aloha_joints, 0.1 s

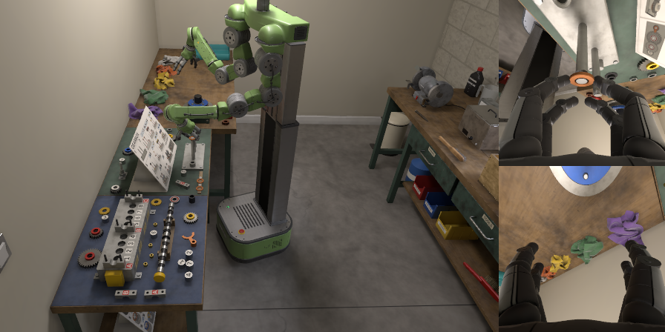R joints 61 -24 70 87 123 143 34, 282 -570 1113, 17 -34 -93, 88 47 -1, 126, tips 18 -74 147, 18 74 147, -18 74 147, -18 -74 147. L joints -11 -8 68 33 148 152 -95, 402 11 970, -47 -39 -79, 64 -77 0, 33, tips 18 24 146, 18 -25 146, -18 -13 143, -18 13 143. Torso joints 825. Base. Camera 849 1705 2023, -34 -74 -58, -92 39 5
[-0.198, -0.146, 1.195, 0.568, 2.575, 2.661, -1.658, 0.26, 0.018, 0.024, 0.146, 0.018, -0.025, 0.146, -0.018, -0.013, 0.143, -0.018, 0.013, 0.143, 1.072, -0.412, 1.216, 1.510, 2.152, 2.494, 0.597, 1.00, 0.018, -0.074, 0.147, 0.018, 0.074, 0.147, -0.018, 0.074, 0.147, -0.018, -0.074, 0.147, 0.825, 0.000, 0.000, 0.000]

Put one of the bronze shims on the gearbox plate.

[-0.199, -0.145, 1.194, 0.569, 2.576, 2.661, -1.657, 0.14, 0.018, 0.016, 0.144, 0.018, -0.013, 0.143, -0.018, -0.013, 0.144, -0.018, 0.013, 0.144, 1.072, -0.412, 1.216, 1.510, 2.152, 2.494, 0.598, 1.00, 0.018, -0.074, 0.147, 0.018, 0.074, 0.147, -0.018, 0.074, 0.147, -0.018, -0.074, 0.147, 0.825, 0.000, 0.000, 0.000]
